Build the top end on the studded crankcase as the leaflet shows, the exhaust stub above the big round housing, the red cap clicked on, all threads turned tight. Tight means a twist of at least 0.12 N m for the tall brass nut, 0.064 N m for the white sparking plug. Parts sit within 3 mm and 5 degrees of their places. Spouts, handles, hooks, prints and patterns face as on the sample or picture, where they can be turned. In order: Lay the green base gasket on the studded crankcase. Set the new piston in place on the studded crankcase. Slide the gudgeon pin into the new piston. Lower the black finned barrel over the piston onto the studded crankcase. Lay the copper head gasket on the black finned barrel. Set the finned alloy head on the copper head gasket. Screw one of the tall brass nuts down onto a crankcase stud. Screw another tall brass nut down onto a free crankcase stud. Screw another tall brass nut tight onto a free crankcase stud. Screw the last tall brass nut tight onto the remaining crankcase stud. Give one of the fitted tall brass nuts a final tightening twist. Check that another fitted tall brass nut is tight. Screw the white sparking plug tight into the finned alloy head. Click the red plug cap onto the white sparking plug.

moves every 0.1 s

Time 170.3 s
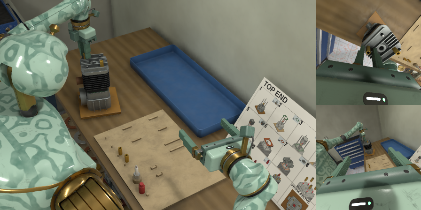C540 R531682445457507590590509542110e526720345 L438725592501600500576500435022e382687549

L500499500500442500500
L500499499499442500500
L500500499499442500500
L500500500500442500500
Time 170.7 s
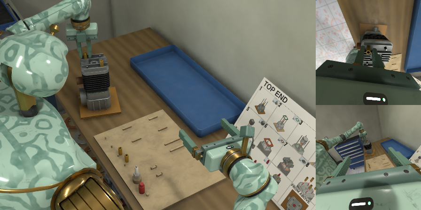C540 R531682445457507590590509542110e526720345 L438725592501600500599499515022e381684549

L500499500500442500500
L500499500500442500500
L500499500500442500500
L500500499500443500500
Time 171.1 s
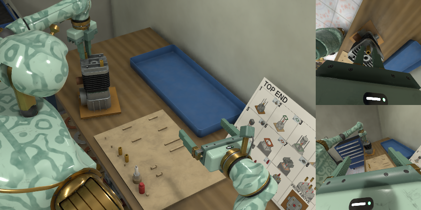C540 R531682445457507590590509542110e526720345 L438725592501600500553499585022e380682549

L500500499500442500500
L500499500500442500500
L499499500499442500500
L499499500499442500500
